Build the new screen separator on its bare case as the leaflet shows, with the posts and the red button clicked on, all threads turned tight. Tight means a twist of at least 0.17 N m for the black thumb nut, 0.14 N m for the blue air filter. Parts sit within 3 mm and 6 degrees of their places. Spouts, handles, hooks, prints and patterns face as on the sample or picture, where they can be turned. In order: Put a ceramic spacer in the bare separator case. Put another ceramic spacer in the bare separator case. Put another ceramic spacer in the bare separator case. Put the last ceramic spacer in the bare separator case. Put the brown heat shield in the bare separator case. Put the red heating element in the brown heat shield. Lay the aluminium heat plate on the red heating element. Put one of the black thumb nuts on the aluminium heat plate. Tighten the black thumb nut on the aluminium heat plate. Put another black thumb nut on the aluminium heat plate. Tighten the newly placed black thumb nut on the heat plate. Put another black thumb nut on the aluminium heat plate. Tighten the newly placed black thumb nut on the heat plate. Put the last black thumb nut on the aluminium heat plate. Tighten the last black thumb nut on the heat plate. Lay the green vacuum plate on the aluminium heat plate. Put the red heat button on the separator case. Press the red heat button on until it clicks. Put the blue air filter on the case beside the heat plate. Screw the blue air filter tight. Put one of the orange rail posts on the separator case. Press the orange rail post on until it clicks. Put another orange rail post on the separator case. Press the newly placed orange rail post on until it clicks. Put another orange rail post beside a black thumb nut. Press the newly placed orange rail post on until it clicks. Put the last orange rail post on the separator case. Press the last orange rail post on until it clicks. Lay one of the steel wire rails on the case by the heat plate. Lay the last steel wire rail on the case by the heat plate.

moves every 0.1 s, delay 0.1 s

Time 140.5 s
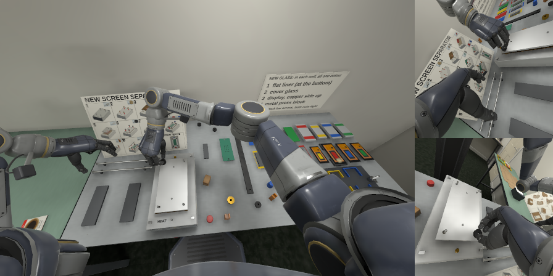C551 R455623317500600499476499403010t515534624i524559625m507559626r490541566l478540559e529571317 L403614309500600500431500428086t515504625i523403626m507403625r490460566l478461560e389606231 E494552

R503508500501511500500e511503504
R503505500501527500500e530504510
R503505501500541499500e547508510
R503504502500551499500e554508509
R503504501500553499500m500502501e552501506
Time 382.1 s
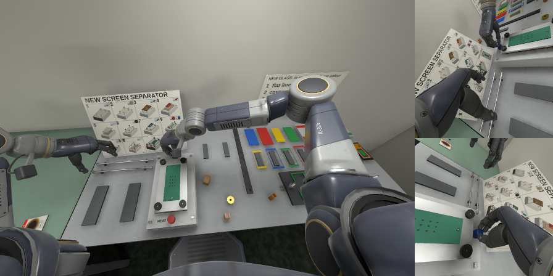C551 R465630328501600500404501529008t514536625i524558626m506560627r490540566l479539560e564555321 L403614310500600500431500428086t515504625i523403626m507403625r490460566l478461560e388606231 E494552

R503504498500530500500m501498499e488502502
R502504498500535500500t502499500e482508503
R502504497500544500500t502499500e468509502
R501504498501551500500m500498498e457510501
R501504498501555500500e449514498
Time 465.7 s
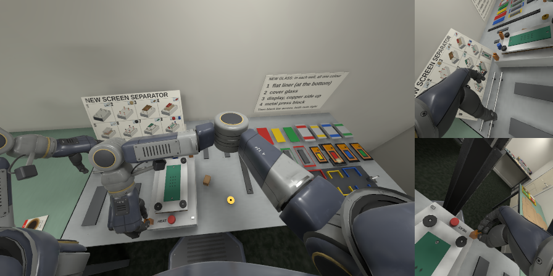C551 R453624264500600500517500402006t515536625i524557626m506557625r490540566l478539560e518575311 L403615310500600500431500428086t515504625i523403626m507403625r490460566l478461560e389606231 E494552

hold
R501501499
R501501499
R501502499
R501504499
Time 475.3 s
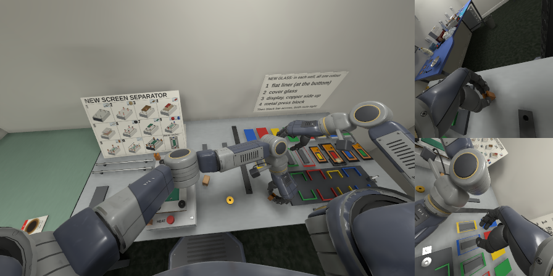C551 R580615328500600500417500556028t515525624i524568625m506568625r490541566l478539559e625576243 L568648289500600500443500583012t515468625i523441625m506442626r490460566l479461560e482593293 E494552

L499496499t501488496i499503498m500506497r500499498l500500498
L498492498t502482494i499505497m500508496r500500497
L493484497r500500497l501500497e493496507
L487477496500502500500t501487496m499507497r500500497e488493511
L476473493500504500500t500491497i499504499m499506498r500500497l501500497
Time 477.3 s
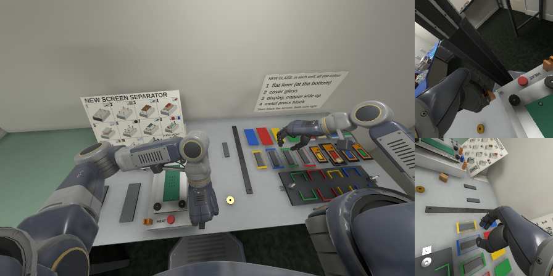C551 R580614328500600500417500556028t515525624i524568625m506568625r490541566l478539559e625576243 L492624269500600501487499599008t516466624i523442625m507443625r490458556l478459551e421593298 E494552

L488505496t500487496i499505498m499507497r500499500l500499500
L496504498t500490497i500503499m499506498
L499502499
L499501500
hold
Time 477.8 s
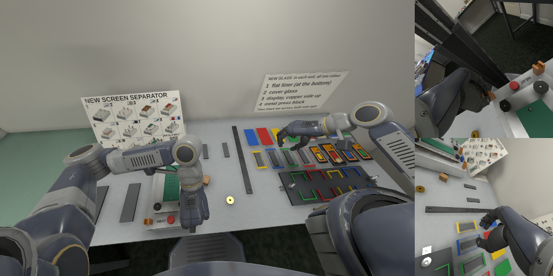C551 R580615328500600500417500556028t515525624i524568625m506568625r490541566l478539559e625576243 L488626267500600500490500600009t516466624i524442625m507442626r490457556l478458551e416592296 E494552

hold
L500501498499500499500
L500503498498500498500
L499505499498500498500
L499506499499500498500
L499507499
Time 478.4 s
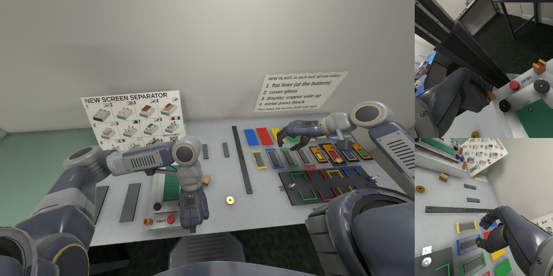C551 R580615328500600500417500556028t515525624i524568625m506568625r490541566l478539559e625576243 L488627267502600498490503600009t516466624i524442625m507442626r490457556l478458551e415594295 E494552

L499506499
L500504499
hold
L499501499t501489496i499505498m499507496
Lt501487496i499506498m499508496
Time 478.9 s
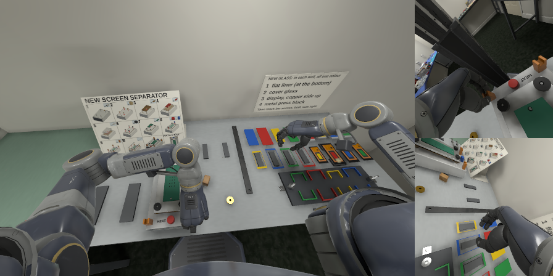C551 R580615328500600500417500556028t515525624i524568625m506568625r490541566l478539559e625576243 L488630267503600497490503599009t516466624i524442625m507442626r490457556l478458551e414596293 E494552

Lt501489497i499504498m499506497
L499500499t500496500i500501500m500502500
Lt500501500i500499500m501499500
L499500499t500502500i500497500m501497500
L499499499t500503500i500496500m500496500
L499495499501500501500t500504500i500495500m500496500
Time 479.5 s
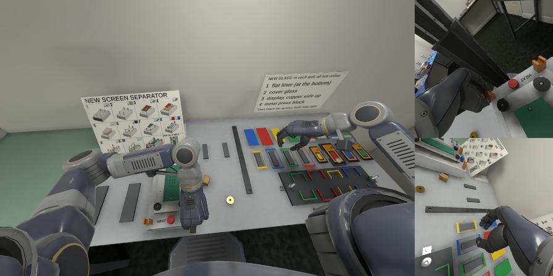C551 R580615328500600500417500556028t515525624i524568625m506568625r490541566l478539559e625576243 L488629267503600497490503599012t516468624i524441625m507441625r490457556l478458551e414596293 E494552

L499490500t500505500i500495500m500493500r500501502l501502502
L500487500502500501500t500503500r500502506l500501503
L500488499502500501500i500497501r500501504l500501504
L500493499r500501503l500501503
L499497499r500500502l501502504
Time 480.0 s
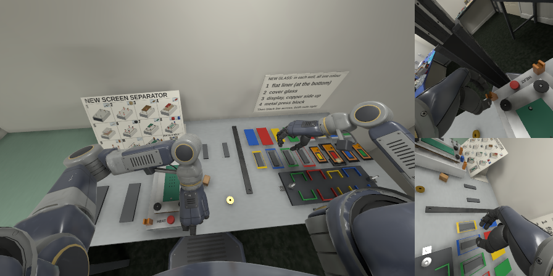C551 R580615328500600500417500556028t515525624i524568625m506568625r490541566l478539559e625576243 L488625268501600499491501600024t515473624i524435625m507433625r490459560l478459553e416593296 E494552

hold
Lr500500502l501501503
Lt500497500i500505500m500505500r500501504
L499501500500500501500t500490500i500506500m500511500
Li500507500m500506500
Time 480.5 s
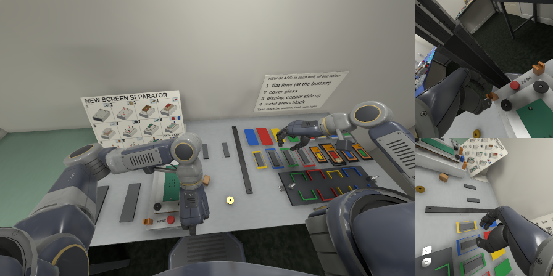C551 R580615328500600500417500556028t515525624i524568625m506568625r490541566l478539559e625576243 L488624268501600500490500600021t515471624i524435626m507435626r490460565l479461559e416592296 E494552

Lt500497500i500507499m499506499
L499501499i500502500m499502500
Lt500493497i499505498m499506498r500500499l500499499
Lt500498500i500501500m500501500r500499500l500499500
L499500499t500493498i499504499m500503498r500500499
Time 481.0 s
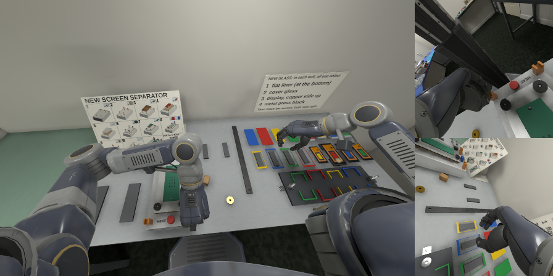C551 R580615328500600500417500556028t515525624i524568625m506568625r490541566l478539559e625576243 L488625268500600500490500600003t515462623i523444625m506445624r490460566l479461559e416593296 E494552

L499501499t502485494i498508497m500507496r500500497l500500498
Lt500499500i500501500m501500500r499500500l500500501
L499501499t501494498i500503499m500502499r500500499l500500499
L499503499t499507503i501497501m500495502r500500502l500500502
L499505499m500496502
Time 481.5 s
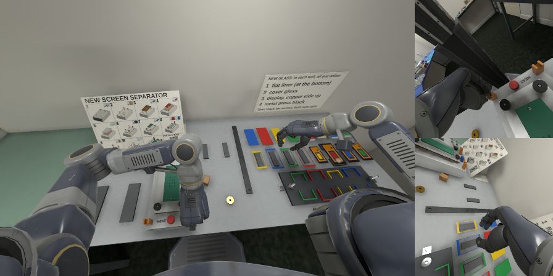C551 R580615328500600500417500556028t515525624i524568625m506568625r490541566l478539559e625576243 L488625268500600500490500600000t516456622i523446624m506447623r490460565l478461558e416593296 E494552

L499507499
L499508499e498500499
L499510500
L498512501m501495504
L499513502m501493505
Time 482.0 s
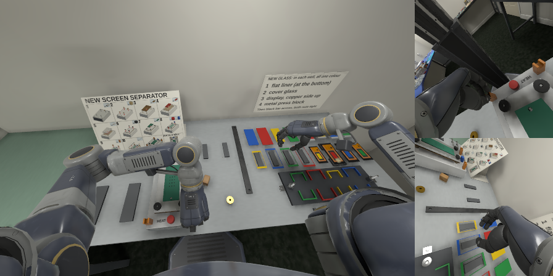C551 R580615328500600500417500556028t515525624i524568625m506568625r490541566l478539559e625576243 L488628268500600499491501600002t515463624i524444625m506448621r490460566l478461560e415593296 E494552

R499500500 L499515502i500499501m501492507
Lt500496499i500501500m500493505l501500499
L499515503t500492498i499503499m500495504r500500498l501500498
Lt501491497i499504498r500500497l501500497
Lt501491497m500497504r500500497
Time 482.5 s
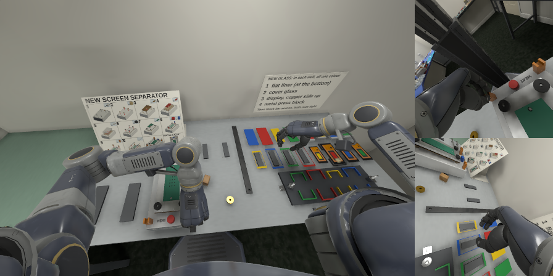C551 R580615328500600500417500556028t515525624i524568625m506568625r490541566l478539559e625576243 L488628268501600500491500600002t515462624i524443625m506447620r490460565l479461558e415594295 E494552

Lt501490497i499505498m500498504r500500497l500500498
L499510502t501489497m500499504l500500498
L499506502t501488496i499506498r500499498l500499498
L499500501t501487496m500500503
L499493501t501486495i499507497r500499499
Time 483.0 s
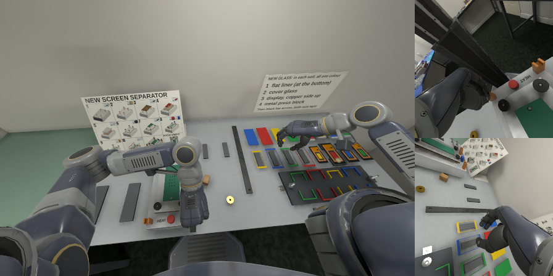C551 R580615328500600500417500556028t515525624i524568625m506568625r490541566l478539559e625576243 L488627268500600500491500600001t515461624i523444625m506446620r490460561l479460555e415594295 E494552

L500491500t502486495m500502501r500499499l500500499
L500491499i499505498r500499498
L499494498t500509503i500497502m501497503r500502504l501502503
Lr500502504
L499500499m500498502
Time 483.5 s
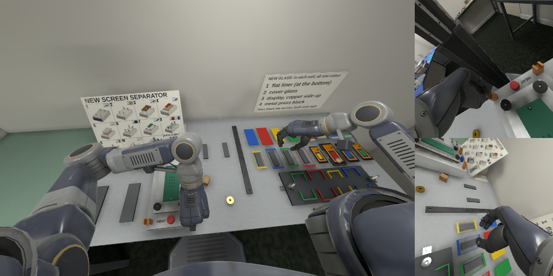C551 R580615327500600500417500556028t515525624i524568625m506568625r490541566l478539559e625576243 L488624268500600500490500600000t516455622i523445624m506446624r490459560l479460555e416592296 E494552

Lr500500502l500500502
hold
Lr500500502
Lr500499501l500500501
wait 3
L499499498
hold
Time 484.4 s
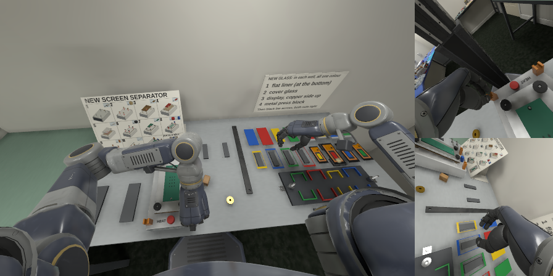C551 R580615328500600500417500556028t515525624i524568625m506568625r490541566l478539559e625576243 L488624268500600500490500600005t515463624i523443626m506443626r491460566l479461559e416592296 E494552

hold
hold
L500501499t500509500i500492500m500491500
Lt500512500i500489500m500488500
L499501499
L499501499
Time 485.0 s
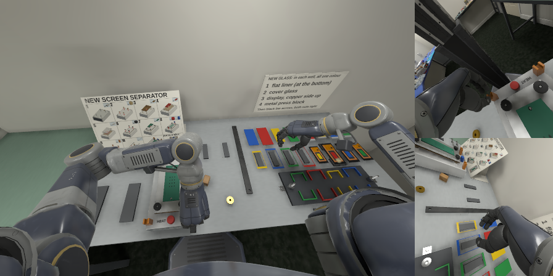C551 R580615328500600500417500556028t515525624i524568625m506568625r490541566l478539559e625576243 L488624268500600500490500600018t515470625i523437626m506436626r491460566l479461559e416592296 E494552

L499502499
hold
L499503498
L499506498
L499509498
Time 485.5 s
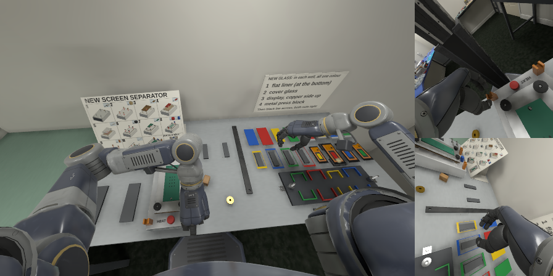C551 R580615328500600500417500556028t515525624i524568625m506568625r490541566l478539559e625576243 L488625268500600500490500600028t515475624i523432626m506432626r491460566l479461559e416593296 E494552

L499511498
L499509498
L500507499
hold
hold
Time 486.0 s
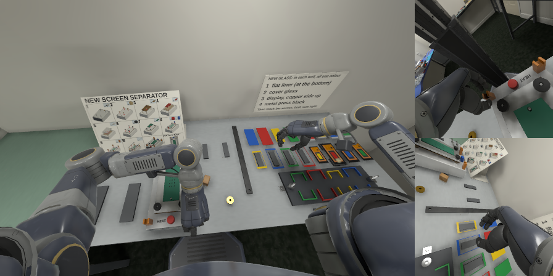C551 R580615328500600500417500556028t515525624i524568625m506568625r490541566l478539559e625576243 L488630267500600500490500600028t515475624i523432626m506432626r491460566l479461559e416595294 E494552

hold
Lt500494500i500506500m500506500
hold
Li500507500m500506500
Lt500495500i500507500m500506500
Lt500496500i500506500m500506500
